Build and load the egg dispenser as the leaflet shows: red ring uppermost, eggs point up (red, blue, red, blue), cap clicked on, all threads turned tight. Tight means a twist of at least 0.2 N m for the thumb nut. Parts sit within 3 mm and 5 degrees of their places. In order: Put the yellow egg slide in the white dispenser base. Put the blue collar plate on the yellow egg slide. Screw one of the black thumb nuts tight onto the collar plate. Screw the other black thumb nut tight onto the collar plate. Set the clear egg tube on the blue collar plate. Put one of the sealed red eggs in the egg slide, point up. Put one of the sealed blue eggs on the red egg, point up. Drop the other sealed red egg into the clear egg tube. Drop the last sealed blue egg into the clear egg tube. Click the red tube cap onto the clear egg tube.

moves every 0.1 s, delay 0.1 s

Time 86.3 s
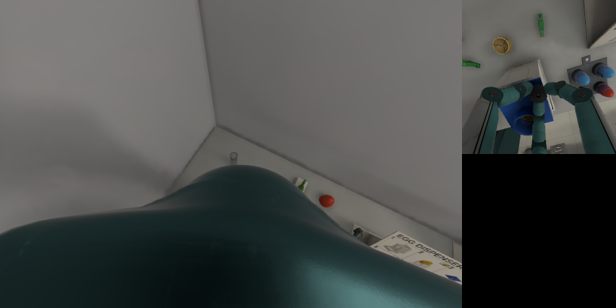C564 R610703236504600498504498400020t500480653i514508651m483510652e547631238

R498503502504556498500t500521490i482490489m521488487
R497503502504557498500t500522489i481490488m523486485
R498503501503557498500t500521489i479489486m524486485
R498502501503553498500t500519489i478489486m523486486
R499502501502534498500t500519490i479489487m522487487
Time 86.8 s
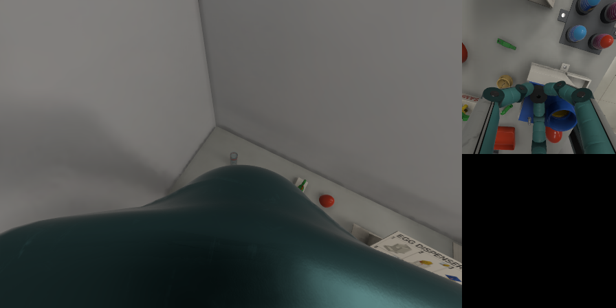C565 R610704236505600499419503442020t500482652i515509652m483510652e530639243

R499501502500514499500i478489487
Ri478489486m523486486
R499502502i478489487m523486486
R499502502500503500500i478490487m523486486
R499502502501515500500i478490487m524485486
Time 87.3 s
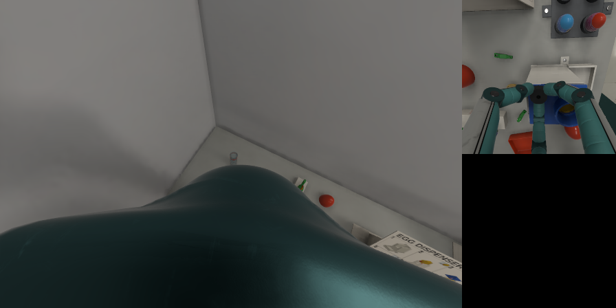C564 R610704236506600499412505453020t500482652i514508651m482511652e527640245

R499502502501526500500i478490487m524485486
R498502502500521500500t499517490i478490486m524485485
R497502502500509500500t499515492i476490486m524485485
Rt499514492i476490486m524485485
Rt499515492i475490485m526484483
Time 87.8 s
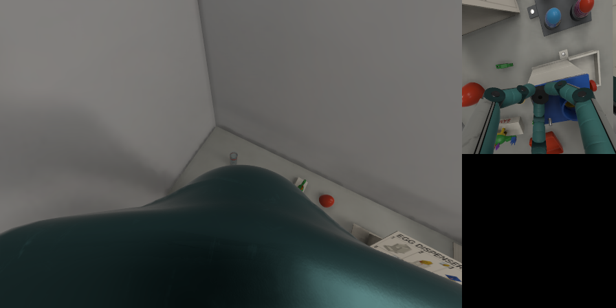C564 R610704236507600499403506476020t500485651i516509652m482511652e525641246

R498502502499502501500t499515492i474490485
R498502501500509501500t499516491i474490484
R498501501501515501500t499517491i473490484m527485483
R498501501500512500500t499517491i473490484
Rt499518490i473490483m527485482
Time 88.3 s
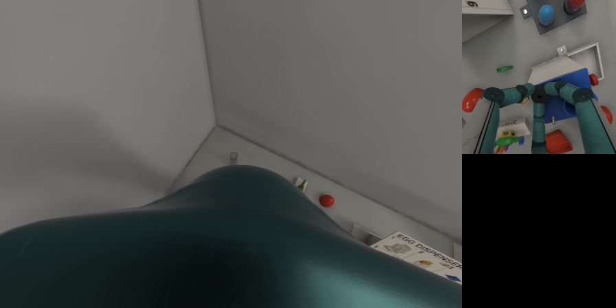C565 R610704236506600500401506490020t500483651i516509652m483510652e524641247

Rt499518490i472490483
R499501501500501501500t499518490i472490483
Rt499518490i472490483m527485482
Rt499514493i479491488m521488488
Rt500505498i492497497m508496497
Rt500499500i501500500m499500500
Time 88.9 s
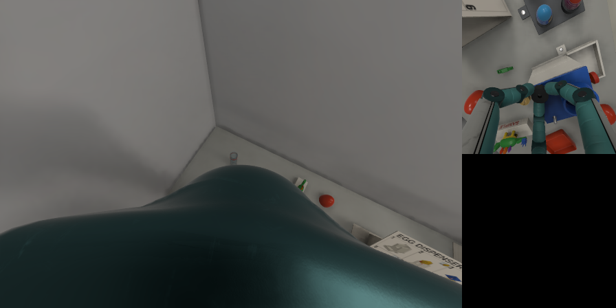C564 R610704237506600500401506491021t500483652i517510652m483510652e524641247

Rt500499500
R498502500t500498500i500500499m499501500
Rt500498500i501500500m498501500
Rt500494500i503502500m496502500
Rt500493500i504502500
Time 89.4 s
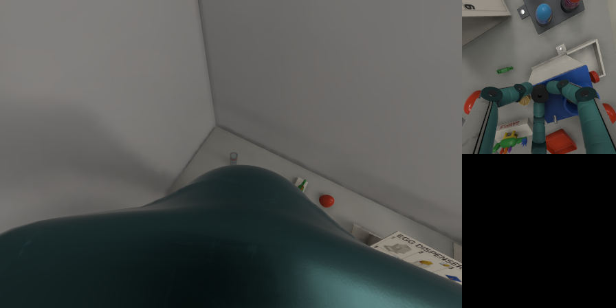C565 R610704237506600499400506492028t500479652i520511653m480512652e524641247

Rt500495500
Ri501501500
hold
R500496500
R500491500t500497500i503502500m497502500
R499482503500498499500
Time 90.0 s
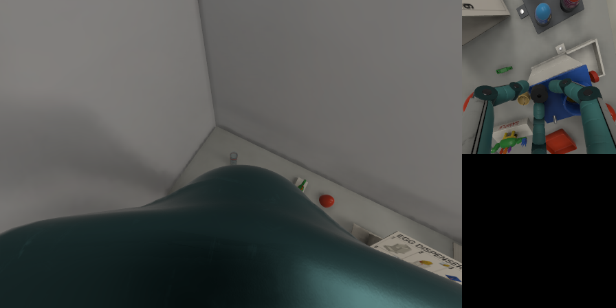C565 R610703237506600499400506492035t500474652i522513652m478513652e524641247

R496475509500494498500
R489481529499481492500
R481493549498467486500
R476503559497460484500
R476507560497458484500
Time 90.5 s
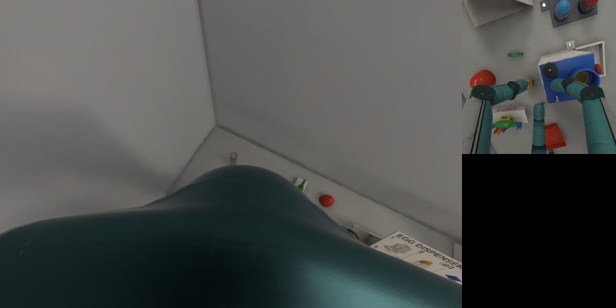C565 R604695251519598501410518460042t500471652i525515653m475515652e509644250

R477508561496457484500
R479507561494457484500
R479507560493457483500
R479508559494457483500
R479509557495460483500
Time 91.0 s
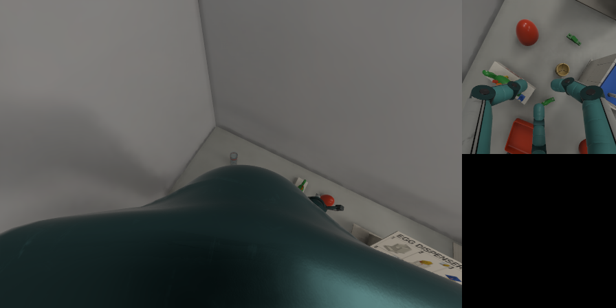C565 R593699282542590514471528409042t500471652i526515653m475515652e499644250

R481509551496465484500
R486508538498476489500
R492505524499487495500
R497502511
hold
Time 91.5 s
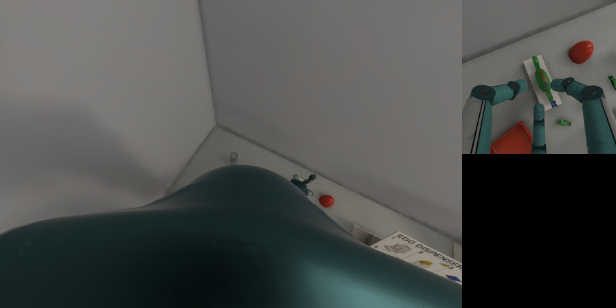C565 R586702303549582529518523404042t500471652i526515653m475515652e500644250

R499500500501499500500
hold
R500500500500500500500
hold
hold
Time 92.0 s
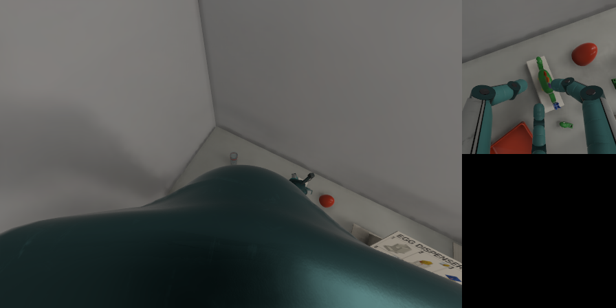C565 R586702303549582530519524405042t500471652i526515653m475515652e500644250

B499500501
B490500511
B475499527
R499499498 B461498544
R498498495 B454498551
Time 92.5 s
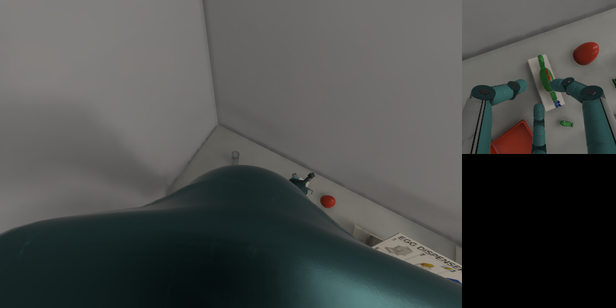C565 R586702302549582529519523405042t500471652i526515653m475515652e499644245

B455498547
B466499536
B483500519
B497500512
B502500521
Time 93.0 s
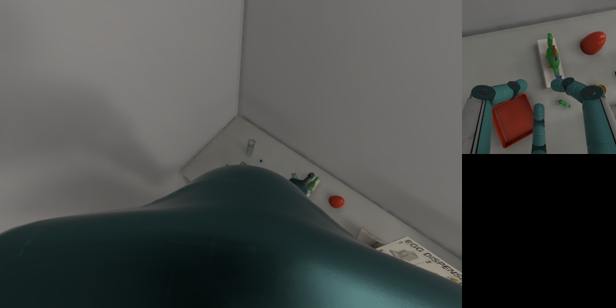C564 R586701305549582531519524405042t500471652i526515653m475515652e500644253

B501500540
R498499499 B500500556
B500500565
B500500569
B500500567
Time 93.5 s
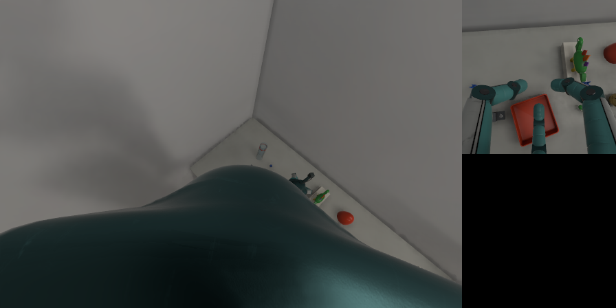C564 R586702304549582530519524405042t500471652i526515653m475515652e500644251

B500500560
R501501502 B500500547
B500500531
B500500514
R500499498
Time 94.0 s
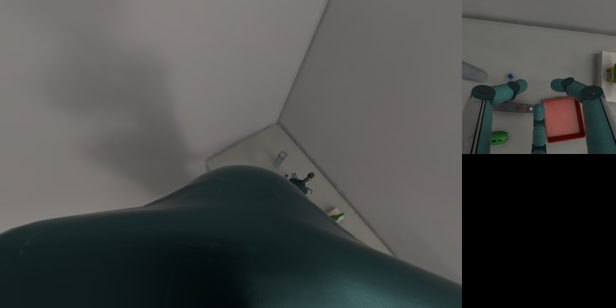C565 R586702303549582530519523405042t500471652i526515653m475515652e500644249

hold
hold
hold
hold
hold
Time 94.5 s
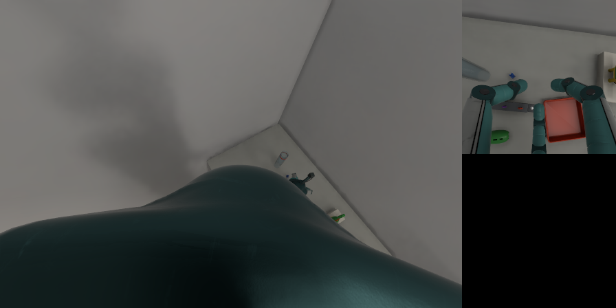C565 R586702303549582530519524405042t500471652i526515653m475515652e500644250

R494500502498497498500
R489501505495492496500
R484503508488482492500
R481504509482472488500
R478505509479463486500
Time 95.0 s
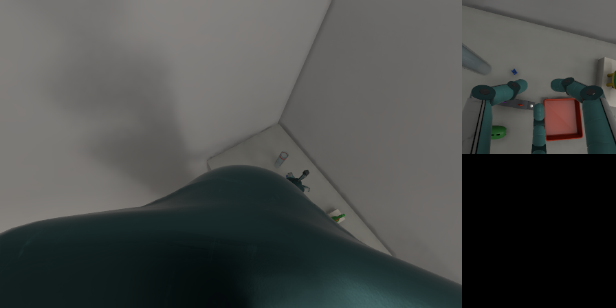C565 R581703305551581529537510408042t500471652i526515653m475515652e498644249

R477506508478459486500
R479506508479456486500
R480505509480456486500
R480504509481456485500
R479504510483455485500
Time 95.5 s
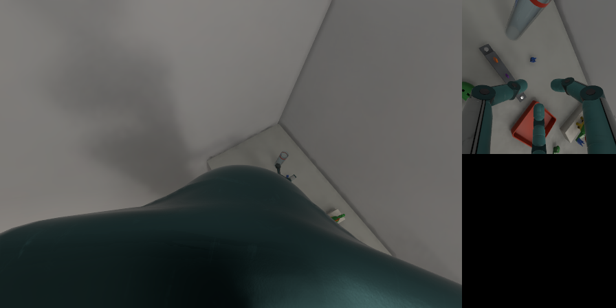C565 R570705310548580537586465463042t500471652i526515653m475515652e501644250

R478503510484455486500
R479501511484455486500
R479500512485455485500
R480500513486455486500
R479500514486455487500
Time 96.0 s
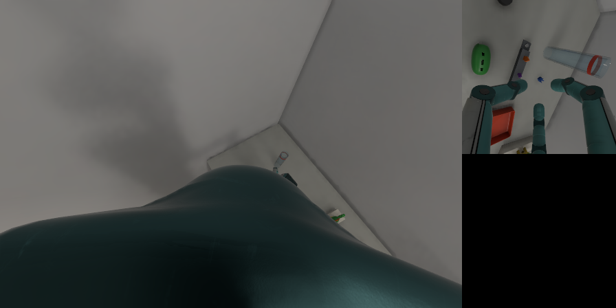C565 R558706316534581549568443546042t500471652i526515653m475515652e503644251

R480500514486455488500
R480500515486455488500
R481501515486456489500
R481502515486455491500
R482504515486455492500
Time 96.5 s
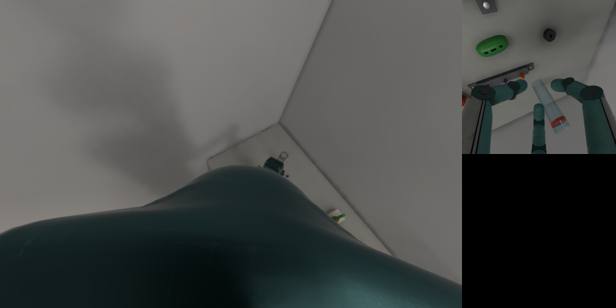C565 R547707323512588546497454589042t500471652i526515653m475515652e506643257

R483506515487455493500
R483507514488455493500
R484509514489454493500
R484512513489454493500
R485514512489454492500
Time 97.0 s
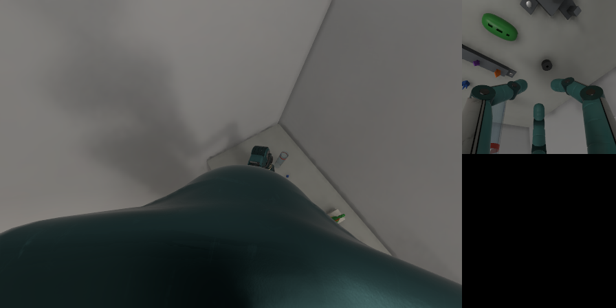C565 R539710329494596528431476568042t500471652i526515653m475515652e507643264

R486515512489454491500
R487517510490457491500
R489517509491463491500
R492516506494475493500
R495513503496486496500
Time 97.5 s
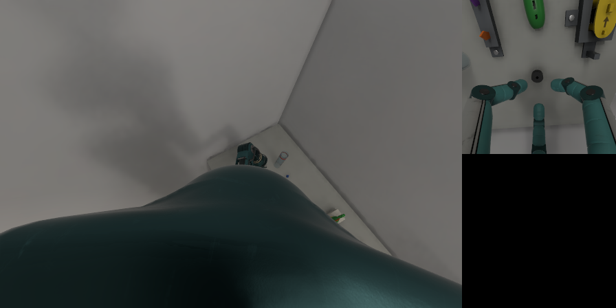C565 R532720335498600502400498496042t500471652i526515653m475515652e506641271

R497507501
R499502500
hold
hold
R502505500
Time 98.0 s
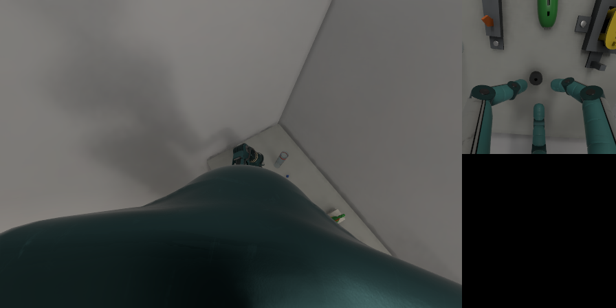C565 R531722335500600500401500488042t500471652i526515653m475515652e505641272

R504511501501501500500
R505517501501502500500
R504520500t500502500i498499500m502499500
R502520500t500507500i493496500m507496500
R500518500t500511500i490494500m510494500
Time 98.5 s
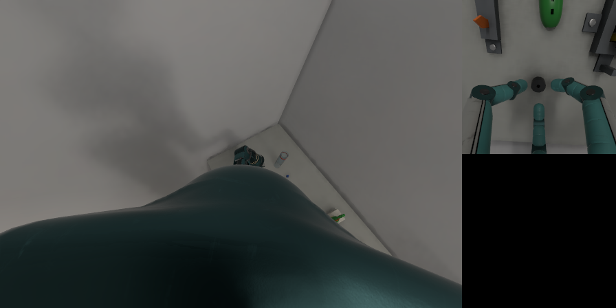C565 R533730335500600501400500490040t500472652i525514653m476514652e507640277

R500513501500500500500t500506501i495497500m505497500
R500508500t500505498i492495496m508495496
R500504500t500512494i483490491m516491491
Rt500517491i478487486m522487487
hold
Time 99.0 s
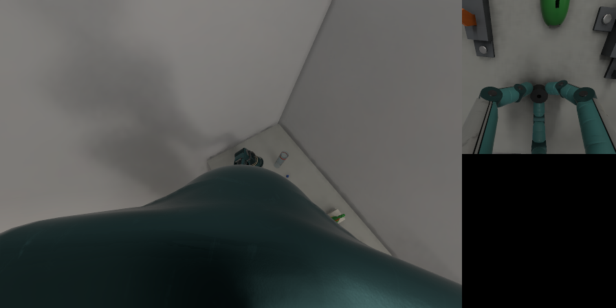C565 R533735336500600501400500490021t500481651i516509651m484509651e507638281

Rt500517492i478487487m522487487
Rt500518491i477487486
Rm522487486
R500500500t500518490i476486485m523486485
R500497500
R500492500
R503481499
R506471495500502500500
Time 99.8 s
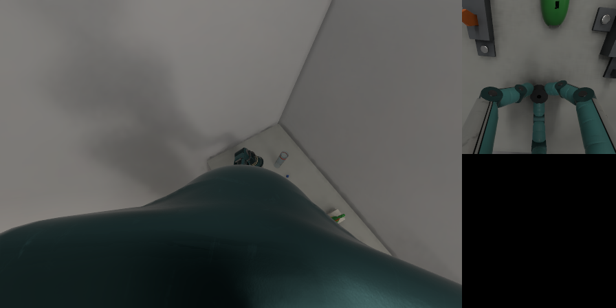C565 R533732335500600500400500490020t500482651i516509651m484509651e507639277

R516464484501504499500
R526461473503505499500
R533464463505506498500
R535468457505507497500
R534474453504508497500
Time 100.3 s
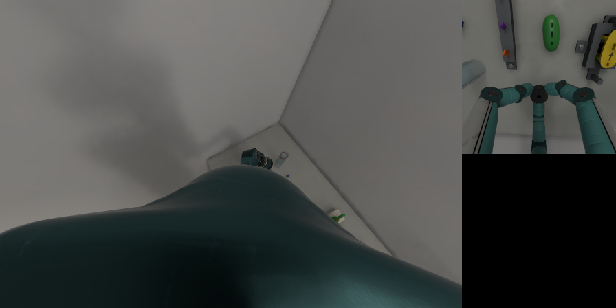C565 R544714324502600506400502498020t500482651i516509651m484509651e505644256

R534478452504509497500
R534482450503510496500
R533485448502511495500
R533488447500511495500
R533490447499512495500
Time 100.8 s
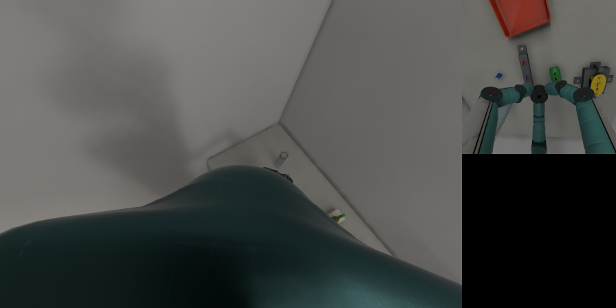C565 R562704298509599511402507516020t500482651i516509651m484509651e496643243

R532492446498512495500
R531494445496512496500
R531494445496511498500
R531493445496510499500
R530493444496510501500
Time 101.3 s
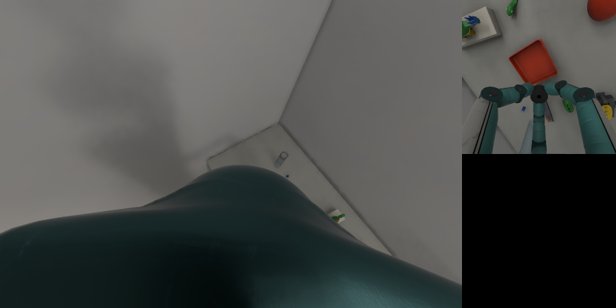C565 R578700270516599505407513535020t500482651i516509651m484509651e493643247

R530493443496510502500
R529492443497509504500
R528491443498507505500
R528491442499506506500
R526492442500505506500
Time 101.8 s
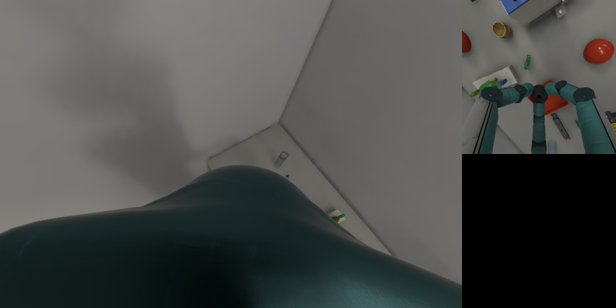C565 R593695240510600499413509548020t500482651i516509651m484509651e508644250

R523495445500505506500
R518499451501503506500
R511504465500502504500
R505508480
R501506493499501500500t500518490i477486485m523486485
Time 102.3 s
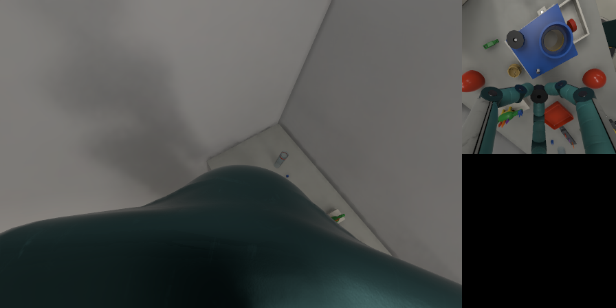C564 R602695217500600501415499553020t500482651i516509651m484509651e524641245

hold
R500500501
hold
hold
R500502498
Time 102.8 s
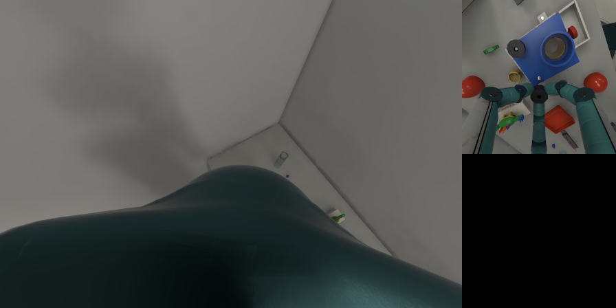C565 R602696215500600500416500554020t500482651i516509651m484509651e524641244

R499504496i477485485m523486485
R499506495i477485485m523486485
R500507496i477485485m523486485
R500505498i477485485m523486485
R500503499i477485485m523486485
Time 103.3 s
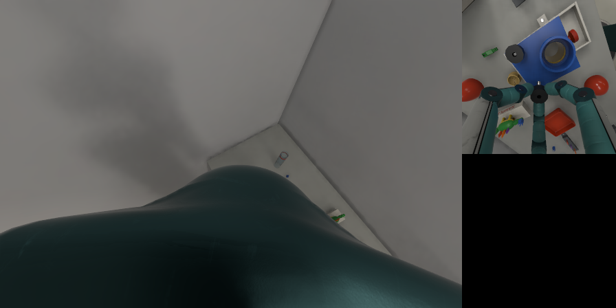C565 R602699214500600500416500554020t500482651i516509651m484509651e524641244

R500502500i477485485m523486485
Ri477485485m523486485
Ri477485485m523485485
Ri477485485m523485485
R500500500i477485485m523485485
R500501500i477485485m523485485
R499503499i477485485m523485485
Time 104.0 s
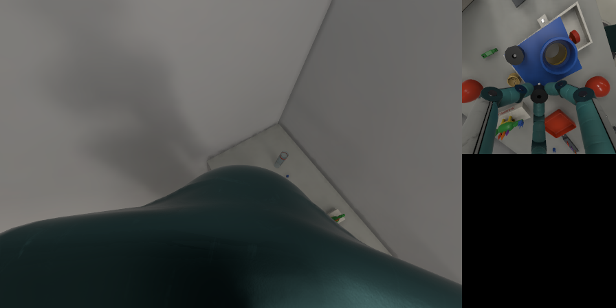C565 R602700214500600500416500554020t500482651i516509651m484509651e524641244

R499504499i477485485m522485485
R499504500i477485485m522485485
Ri477485485m522485485
Ri477485485m522485485
Ri477485485m522485485
Ri477485485m522485485
R500501500i477485485m522485485
R500504500500500499500i477485485m522485485
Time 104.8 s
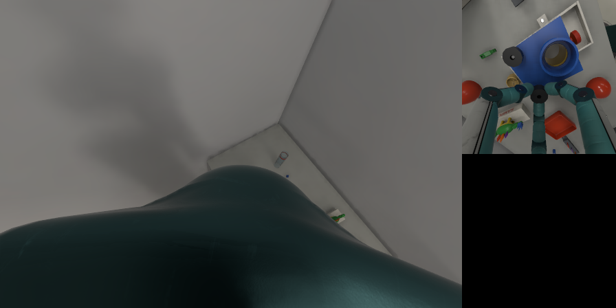C565 R602701213500600500416500554020t500482651i516509651m484509651e524641244

R500507500499503498500t500519490i478485485m522485485
R499506500500520498500i478485485m522485485
R500502500500538499500i478485485m522485485
R500501500501549500500i478485486m522485486
R500501500501552500500i478485486m522485486
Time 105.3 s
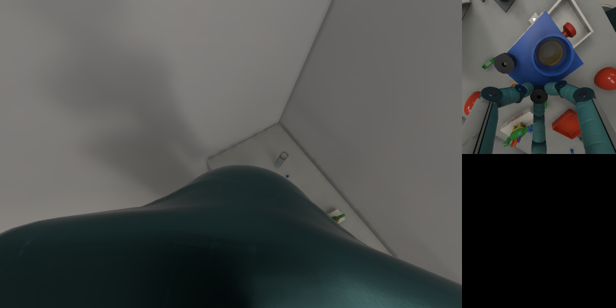C565 R602703213502600500440501580020t500482651i516509651m484509651e528640244

R500501501501553500500i478485486m522485486
R500501501501554500500i478485486m522485486
R500501500501555500500i478485486m522485486
R500501500501555500500i478485486m522485485
R501501500501554500500i478485486m522485485
